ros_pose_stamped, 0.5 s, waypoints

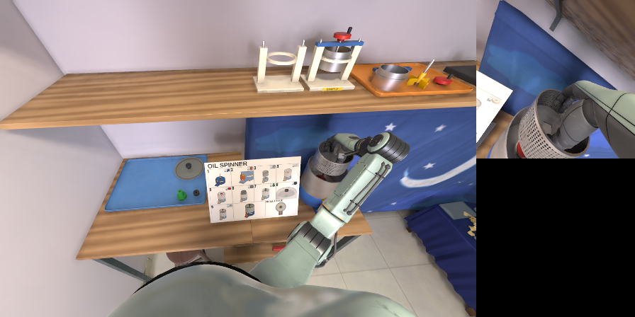R 339 -639 1086, 13 -9 -99, 83 -54 16, 67, tips 20 21 149, 30 112 150, 8 102 151, -13 48 80. Base. Head -30 47. Camera 99 -41 1628, 59 -34 -73, -50 -86 0
pose: {position: {x: 0.3390, y: -0.6386, z: 1.0857}, orientation: {x: 0.877, y: 0.474, z: 0.037, w: 0.073}}
gripper: {position: 0.0670}
thumb: {thumb_x: 0.0197, thumb_y: 0.0210, thumb_z: 0.1487}
index: {index_x: 0.0305, index_y: 0.1121, index_z: 0.1497}
middle: {middle_x: 0.0081, middle_y: 0.1021, middle_z: 0.1514}
ring: {ring_x: -0.0135, ring_y: 0.0482, ring_z: 0.0795}
base: {forward: 0.0000, left: 0.0000, turn_left: 0.000}
head: {pan: -0.527, tilt: 0.823}

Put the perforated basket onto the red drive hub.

pose: {position: {x: 0.3360, y: -0.6413, z: 1.0759}, orientation: {x: 0.877, y: 0.473, z: 0.035, w: 0.076}}
gripper: {position: 0.1152}
thumb: {thumb_x: 0.0225, thumb_y: -0.0110, thumb_z: 0.1442}
index: {index_x: 0.0304, index_y: 0.1119, index_z: 0.1497}
middle: {middle_x: 0.0041, middle_y: 0.1421, middle_z: 0.1424}
ring: {ring_x: -0.0135, ring_y: 0.0481, ring_z: 0.0790}
